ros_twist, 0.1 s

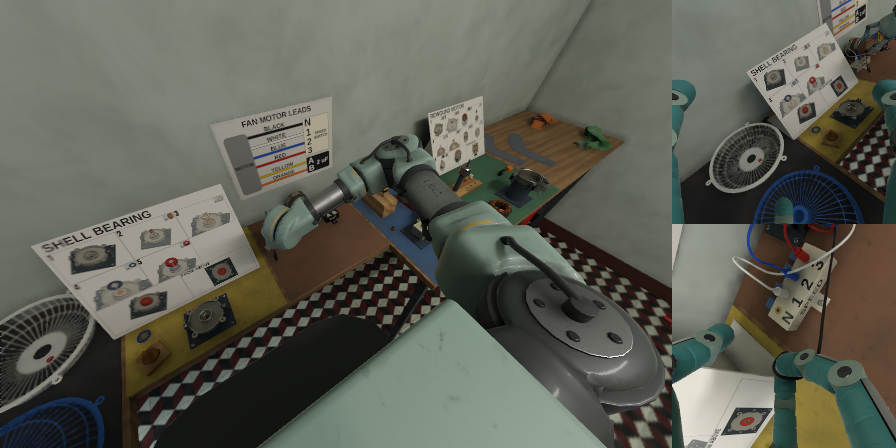R 563 -128 136, 63 -2 -78, -78 3 -63, 28, tips 0 -52 147, 3 0 142, -9 6 145. L 283 510 375, 80 -54 -25, -50 -84 21, 142, tips 0 82 147, 71 -41 147, -71 -41 147. Base. Head -33 48. Camera 91 -41 677, 57 -37 -74, -54 -84 0

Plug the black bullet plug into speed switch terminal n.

right_twist: {linear: {x: -0.084, y: 0.002, z: -0.027}, angular: {x: 0.00, y: 0.00, z: 0.00}}
right_gripper: {position: 0.025}
right_thumb: {thumb_x: 0.000, thumb_y: 0.000, thumb_z: 0.000}
right_index: {index_x: 0.000, index_y: 0.000, index_z: 0.000}
right_middle: {middle_x: 0.000, middle_y: 0.000, middle_z: 0.000}
left_twist: {linear: {x: 0.000, y: 0.000, z: 0.000}, angular: {x: 0.00, y: 0.00, z: 0.00}}
left_gripper: {position: 0.142}
left_thumb: {thumb_x: 0.000, thumb_y: 0.000, thumb_z: 0.000}
left_index: {index_x: 0.000, index_y: 0.000, index_z: 0.000}
left_middle: {middle_x: 0.000, middle_y: 0.000, middle_z: 0.000}
cmd_vel: {linear: {x: 0.000, y: 0.000}, angular: {z: 0.00}}
head: {pan: 0.00, tilt: 0.00}
